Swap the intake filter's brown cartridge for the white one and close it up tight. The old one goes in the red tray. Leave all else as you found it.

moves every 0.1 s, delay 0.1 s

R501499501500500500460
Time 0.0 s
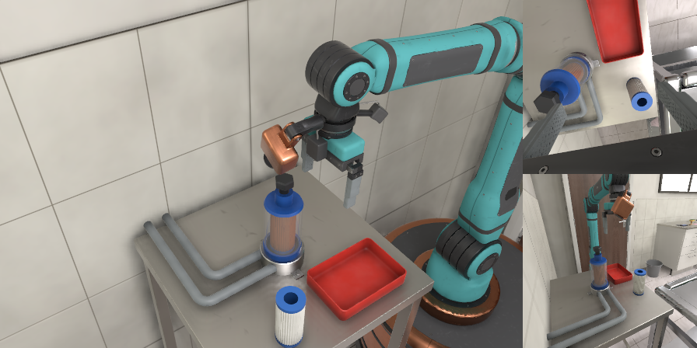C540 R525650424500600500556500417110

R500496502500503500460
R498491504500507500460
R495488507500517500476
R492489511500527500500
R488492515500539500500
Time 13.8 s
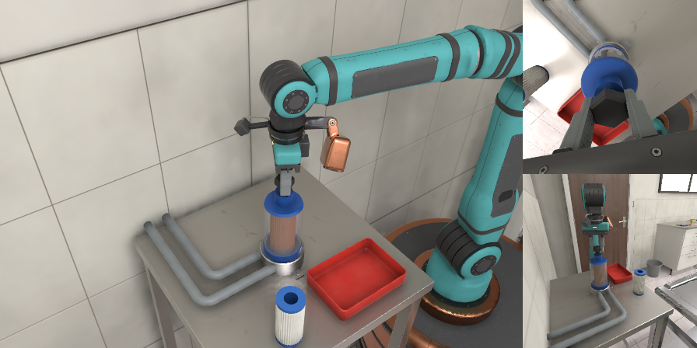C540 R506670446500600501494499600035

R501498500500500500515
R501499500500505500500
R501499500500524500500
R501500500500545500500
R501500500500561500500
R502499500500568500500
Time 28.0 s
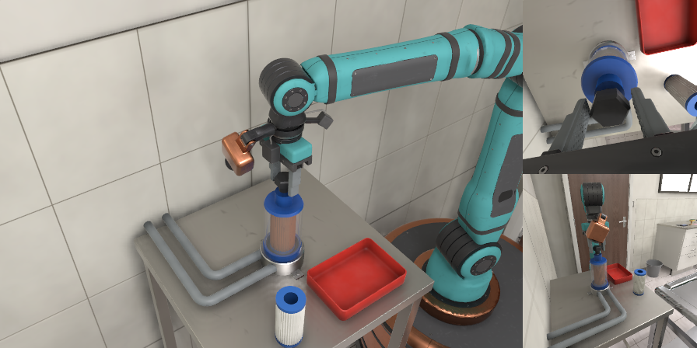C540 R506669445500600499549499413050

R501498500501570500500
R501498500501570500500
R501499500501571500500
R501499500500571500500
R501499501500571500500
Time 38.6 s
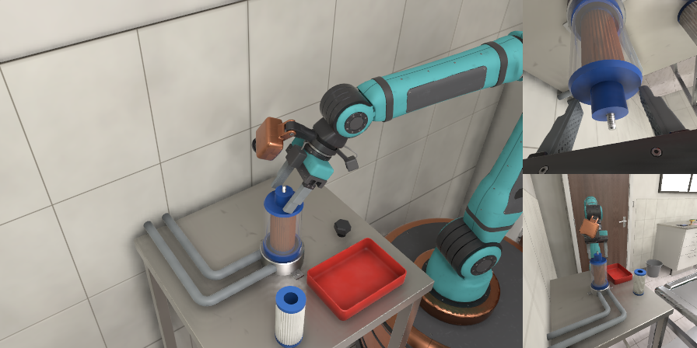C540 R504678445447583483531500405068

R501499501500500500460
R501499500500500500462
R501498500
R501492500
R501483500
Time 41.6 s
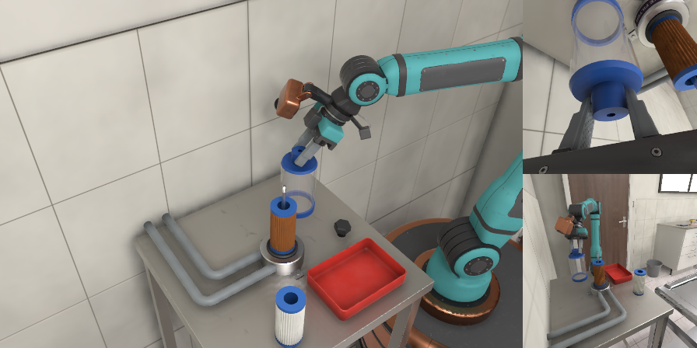C540 R514678478444583495509500400037

hold
hold
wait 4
R500498501
hold
hold
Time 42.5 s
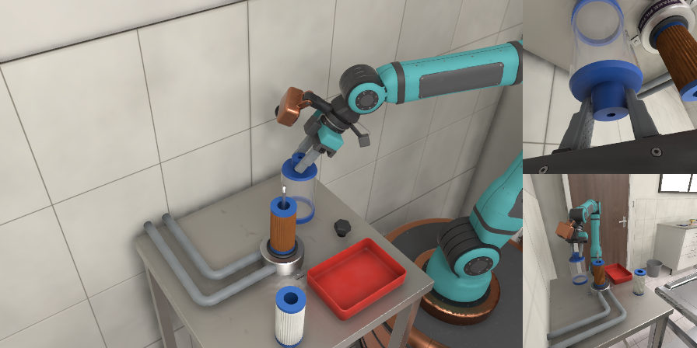C540 R514681478444583495508500400037

hold
R501503500
R502508500
R501513500
R501513501
R501511501
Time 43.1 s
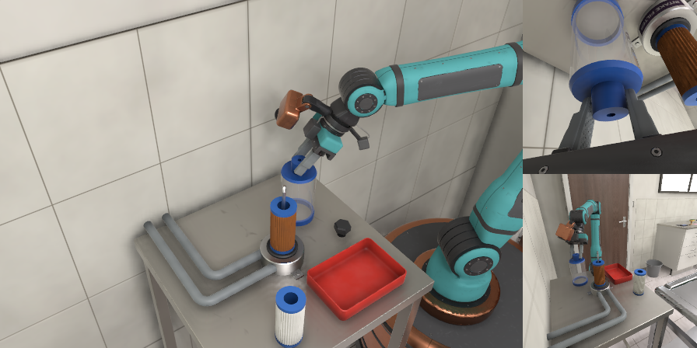C540 R514684478444583495508500400037

R502508501
R501504500
R501501500
hold
hold
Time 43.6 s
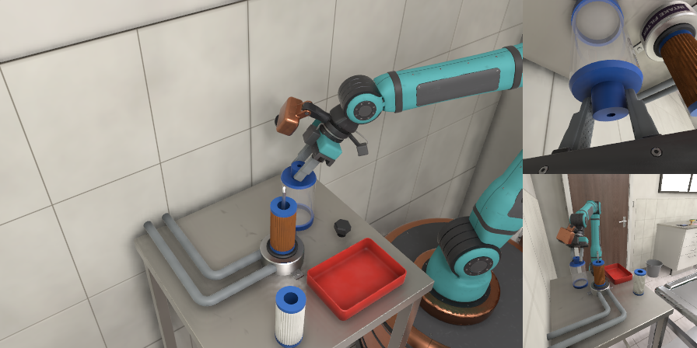C540 R514688478444583495508500400037

R501499500500500500531
hold
hold
hold
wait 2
R505493501
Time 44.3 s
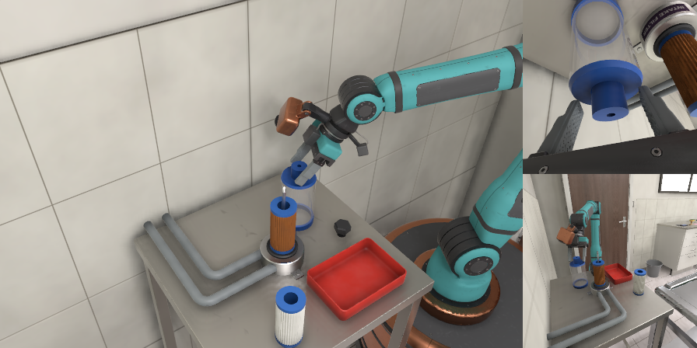C540 R514688478444583495508500400068

R510486501
R517474500500499500500
R521466496500498500521
R519463484500496500500
R511468470500493500500
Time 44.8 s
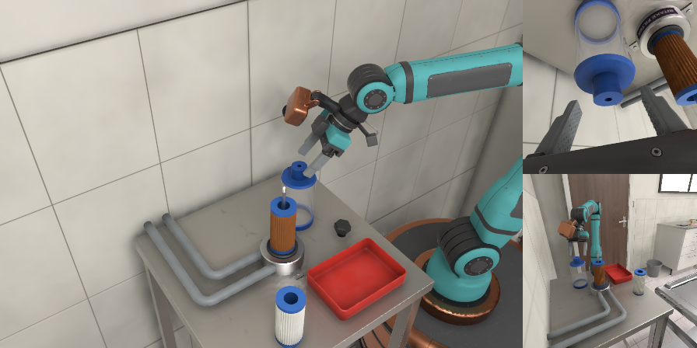C540 R520679477444583494510500400082

R498477452500490500500
R486490439500488499500
R476505435500488499500
R470520440500488499500
R468532455499491500500
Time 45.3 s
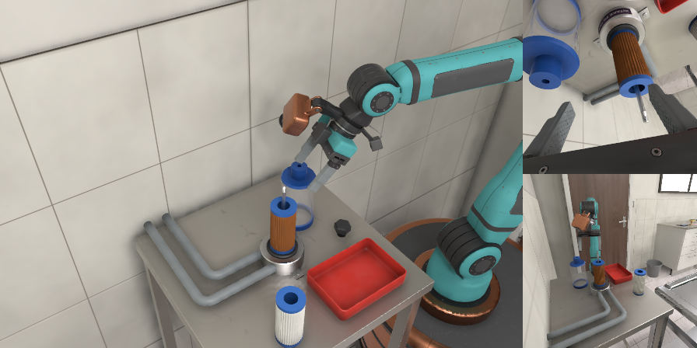C540 R516674456446583487524501403089

R470538471499494500500
R476535485
R482529492
R488519496
R493512498
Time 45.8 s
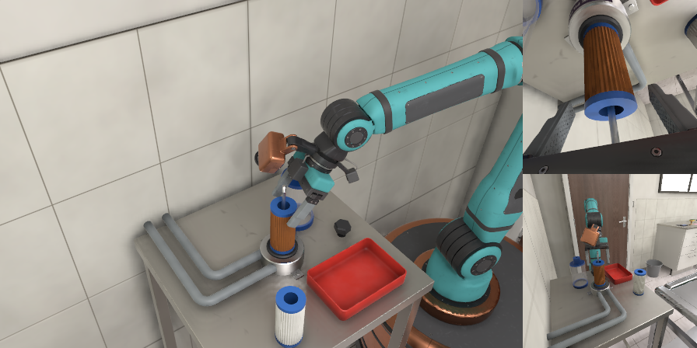C540 R505688445448584483531500405089

R497506499
R499502500
hold
hold
hold
R501499500500500500460
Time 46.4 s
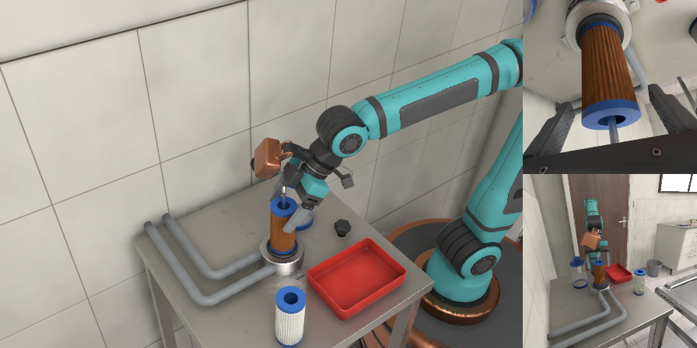C540 R503690445448583483531500405089

R501499500500500500460
R501499500500500500460
R501499501500500500460
R501499501500500500490
R501495501500500500490
R501491501500500500490
R501486501
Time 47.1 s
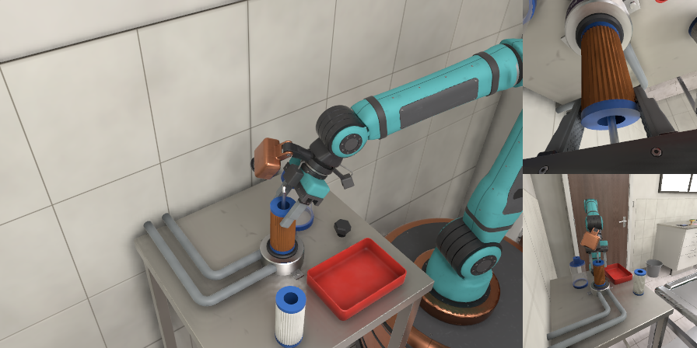C540 R503690445448583483531500405056

R501480501
R502476501
R503469501
R503462501
R502457500500499501500
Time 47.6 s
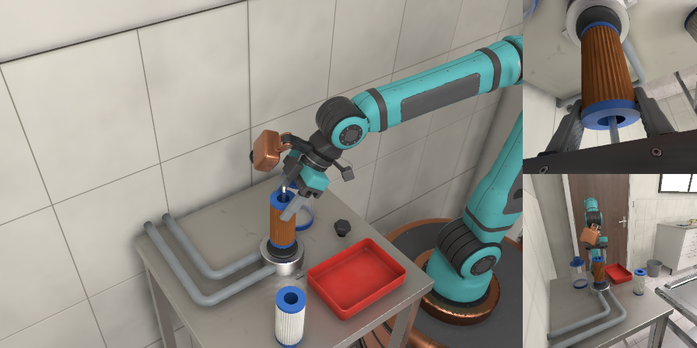C540 R503684445448584483531500405056

R500449499500497500500
R500436499500496500500
R500426500500495500500
R501421500500495500500
R502427499500494500500
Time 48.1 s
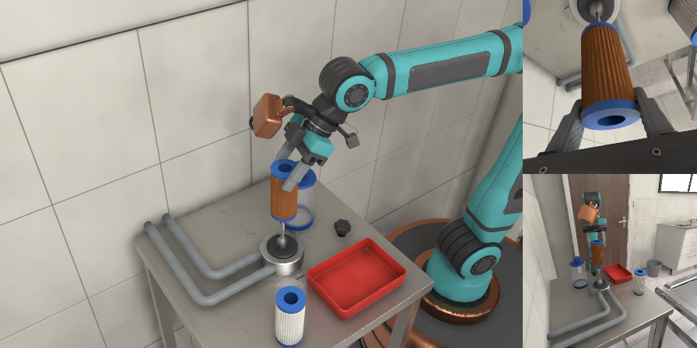C540 R503661445448584481534500406056

R504437498500495500500
R513455494499496501500
R524473490499496501500
R539496484500496501500
R550516478500495500500
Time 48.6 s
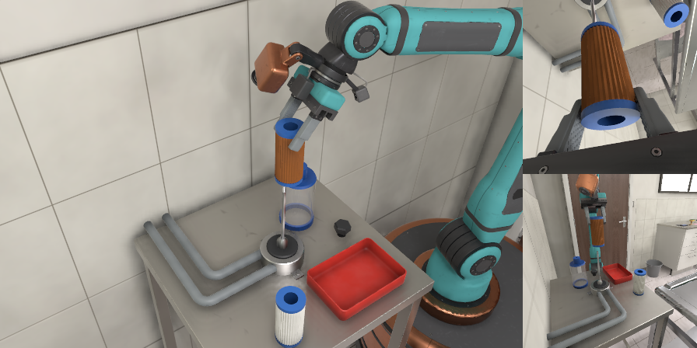C540 R507637443450583477541500409056

R555535476500495500500
R555548476500494499500
R551557478500494499500
R547562480500493499500
R542565482499493500500
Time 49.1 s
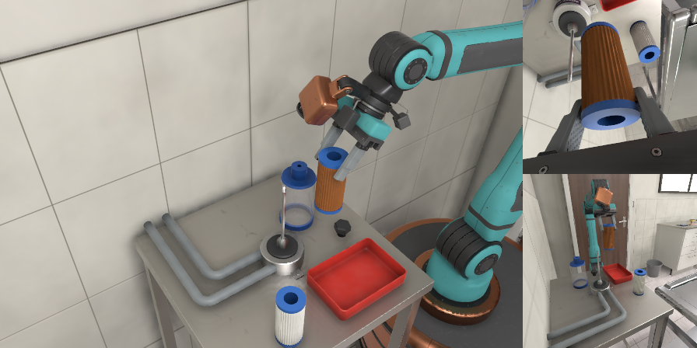C540 R528651433451583474547500412056

R538567484499494500500
R532564487500495500500
R525558490
R517544494500498499500
R510531497
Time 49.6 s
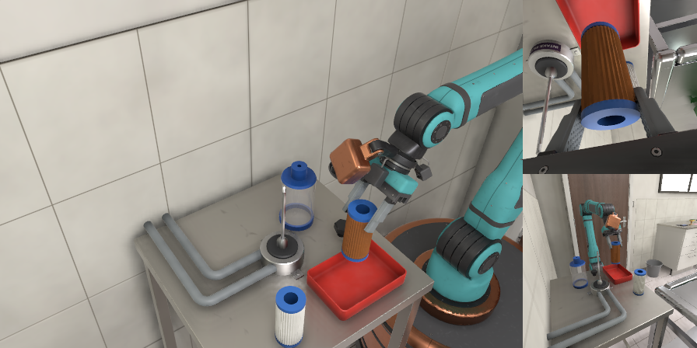C540 R543679426453583470554501416056

R505516499
hold
R501501500
hold
hold
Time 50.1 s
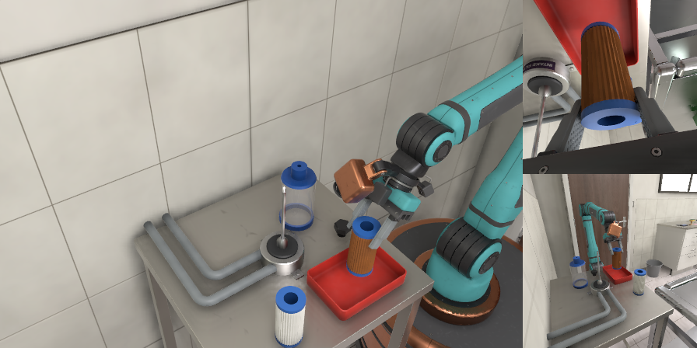C540 R545687425454584469555500417056

hold
R501504501
R501512501
R501522501
R501528500
R501528500
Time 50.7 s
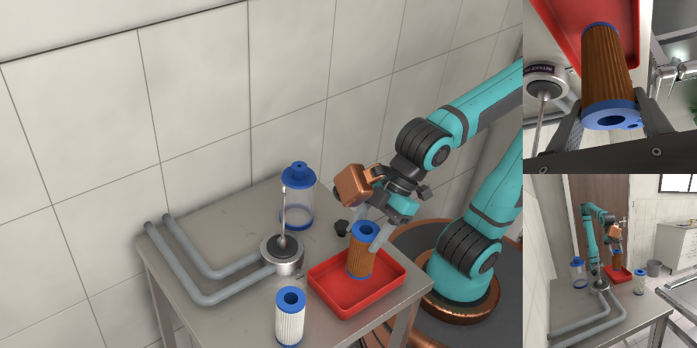C540 R545691425454583469555500417056

R501523500
R501516501
R501510501
hold
hold
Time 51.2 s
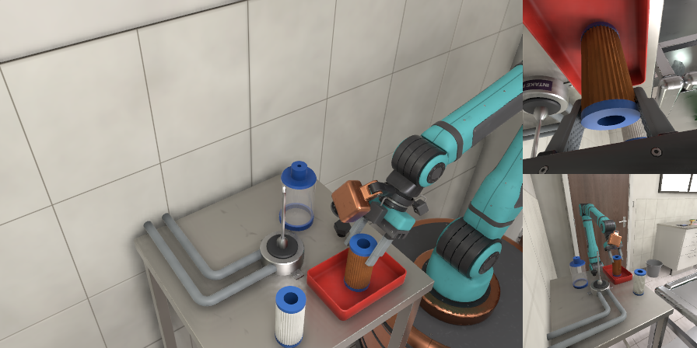C540 R545701425454584469555500417056

hold
R501500501500500500532
hold
hold
hold
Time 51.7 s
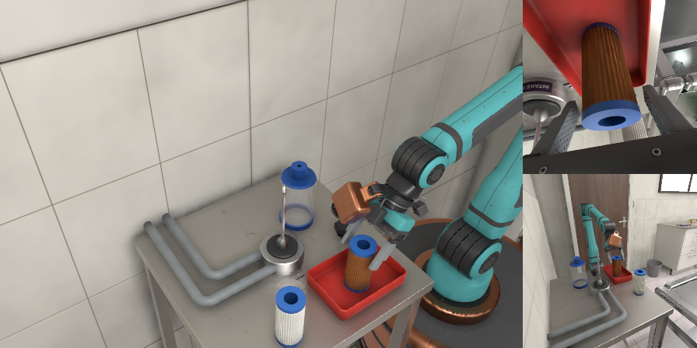C540 R545701426454583469555500417087

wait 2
R504493502
R507486505
R512475508
R513468508
R504465499500499501500
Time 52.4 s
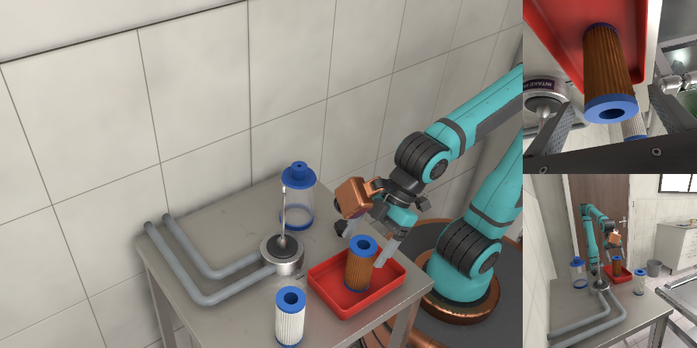C540 R547698427454583469555500417088

R490466487
R470473472499498501500
R455479460499498501500
R445486452
R442492449499498502500
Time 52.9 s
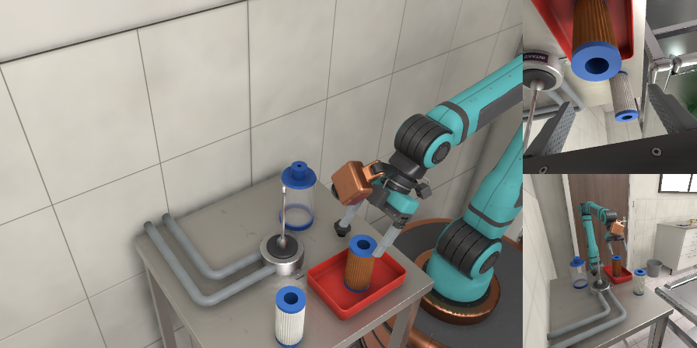C540 R541685420454583468557500418088

R444499452
R449504457498498502500
R462507468
R475508479
R488505490
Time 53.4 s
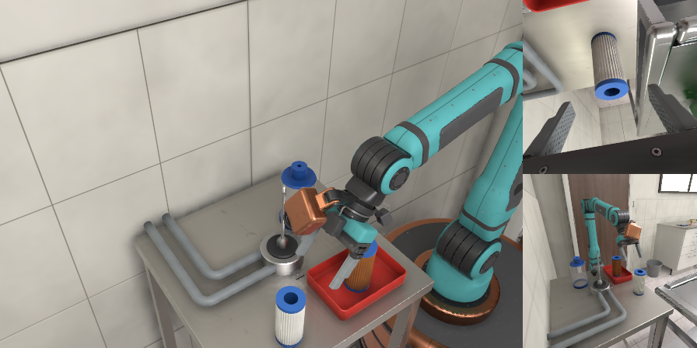C540 R518685401453582466559500419088

R495502496
hold
hold
hold
R498504499
R495510497
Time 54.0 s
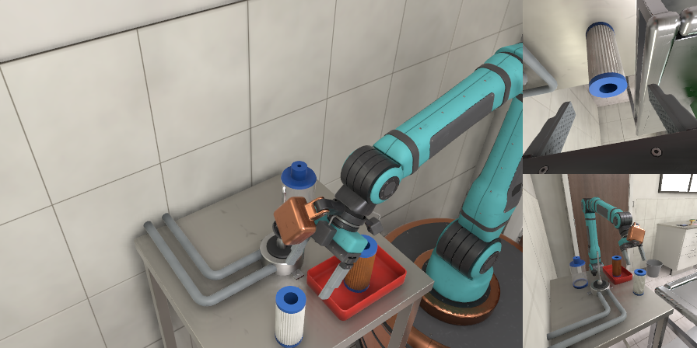C540 R515686398453581466559500419088

R489521493
R484529490
R482532489
R483529490
R487522493500500501500
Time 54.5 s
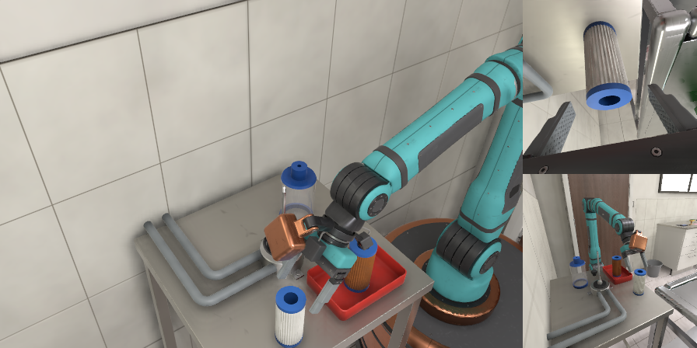C540 R510695395453581466559500419088

R491515495
hold
hold
hold
hold
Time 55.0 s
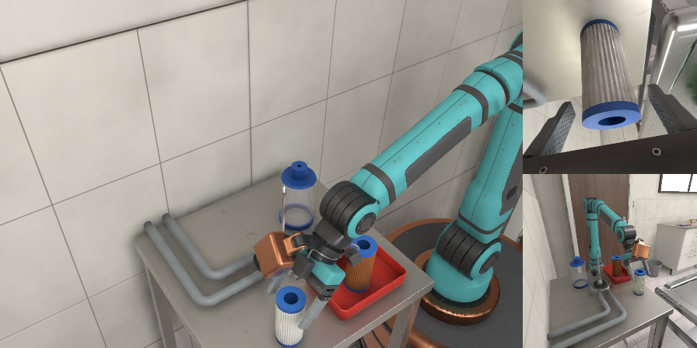C540 R506702393452581466559500419088

R501499500500500500460
R501499500500500500460
R501499501500500500460
R501499501500500500460
R501499501500500500490
R500499500500500500490
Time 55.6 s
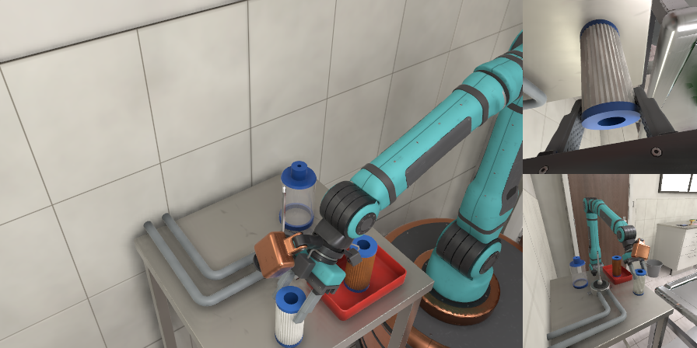C540 R506702393452581466559500419056

R500495500500500500490
R500489500
R501477501
R501464502500501500500
R501449505500503500500
R500437508500505500500
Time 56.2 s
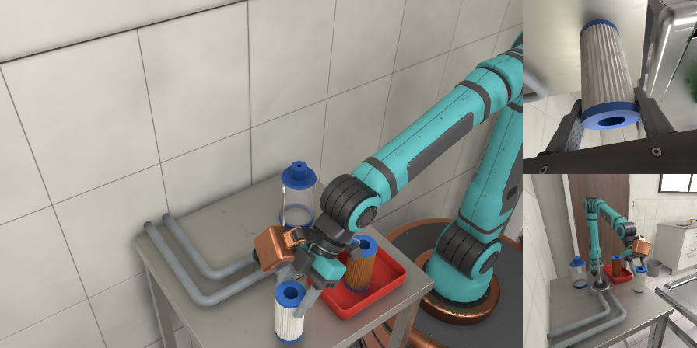C540 R506696393453581466558500419056

R500428515500507500500
R499425522500508500500
R499426530500509501500
R499428538500509501500
R498434547500510501500
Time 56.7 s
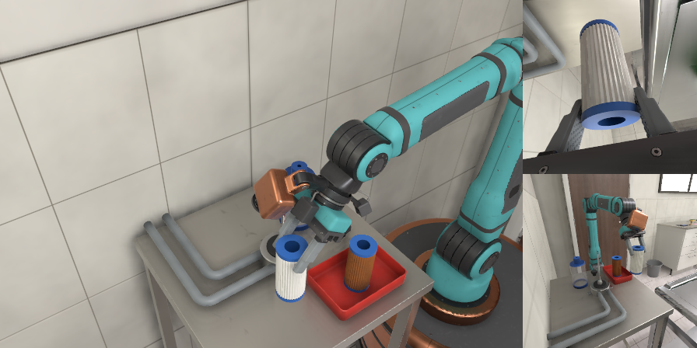C540 R505668399450581470551500414056

R498439554500510500500
R497447561500510500500
R497454567500509500500
R498465569500509500500
R498475569501508500500
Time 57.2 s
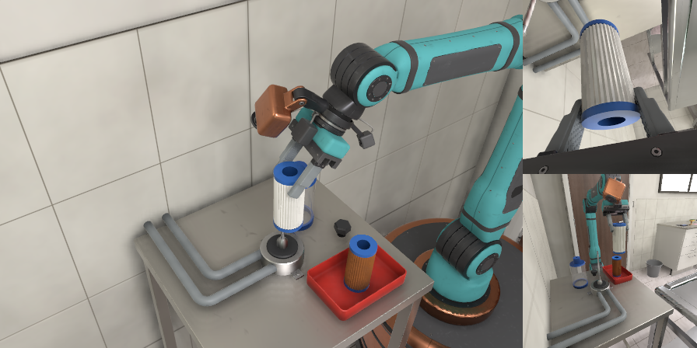C540 R504643422446581477538499408056

R498488558501506500500
R498499541
R500505524
hold
R501502504
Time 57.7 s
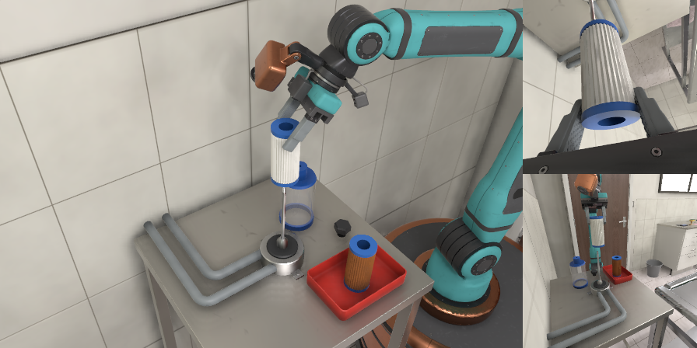C540 R503638444445581482531500405056

hold
hold
R501506501
R501516501
R502534501
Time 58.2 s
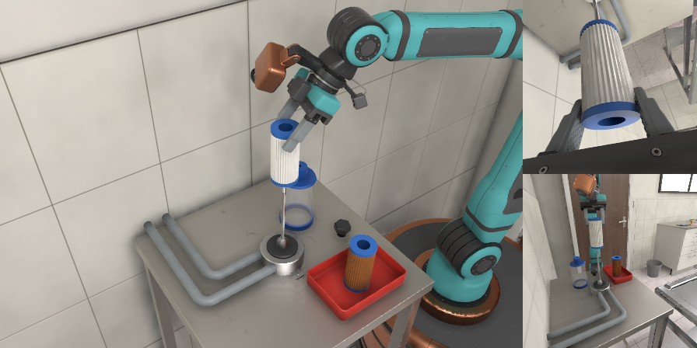C540 R503640445445581482531500405056

R502549500
R502564500
R501571500
R502574501
R502570501
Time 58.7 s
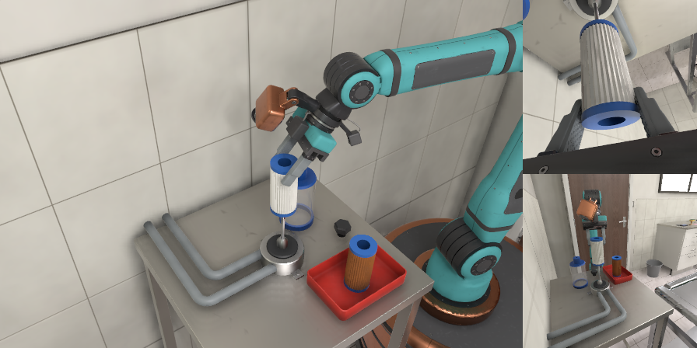C540 R503664445444581482531500405056

R502558501
R501544500
R501531500
R501524500
R502519501
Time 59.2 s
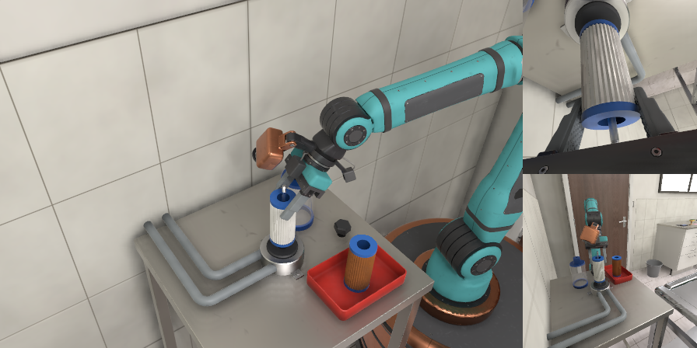C540 R503686445445581482531500405056

R501516501
R501515501
R501513501
R501509500
hold
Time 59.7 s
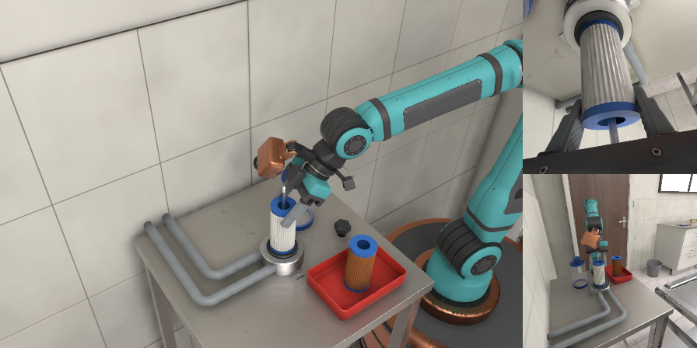C540 R503690445444581482531500405056

hold
R500503501
R500498501
R501497501
R501496501
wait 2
R501498501
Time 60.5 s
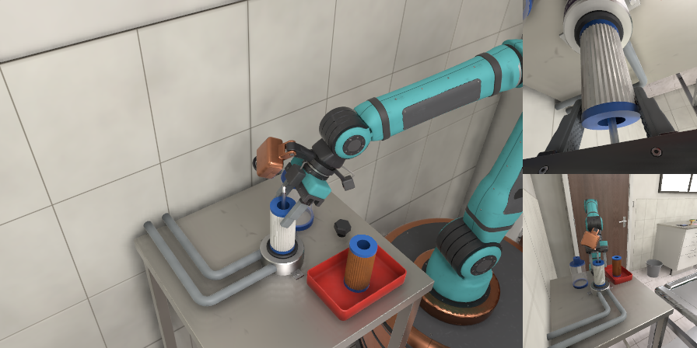C540 R503690445445581482531500405056

hold
hold
hold
R501499500500500500500
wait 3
R501499501500500500532
hold
hold
R501499500
hold
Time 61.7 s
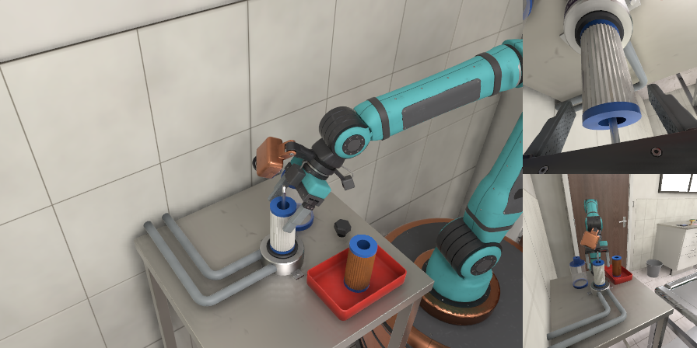C540 R503690445445581482531500405088

hold
R501498500
R504492502
R509485504
R518474508500501501500
R525466513500502500480
R531462526501506500500
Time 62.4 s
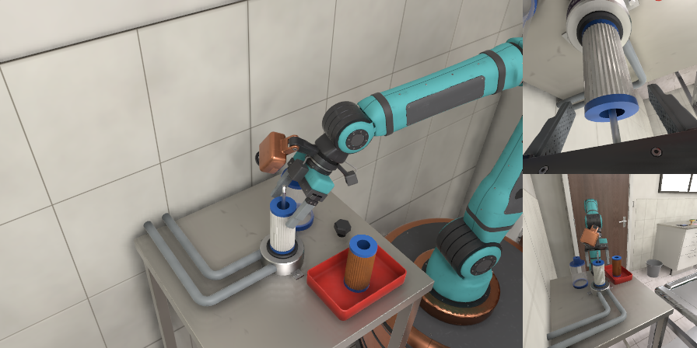C540 R506686446445581482531500405088

R535464540501509499500
R535472554501512498500
R532480562500513498500
R524491562500512498500
R517500556501510498500
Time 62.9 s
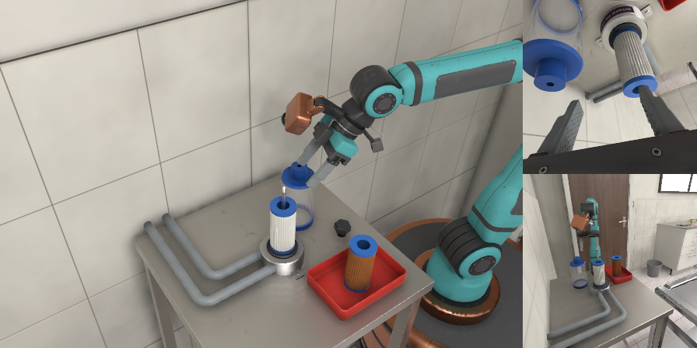C540 R519673463444582489519500402068

R508507540501507499500
R501510525
R498508512
hold
hold
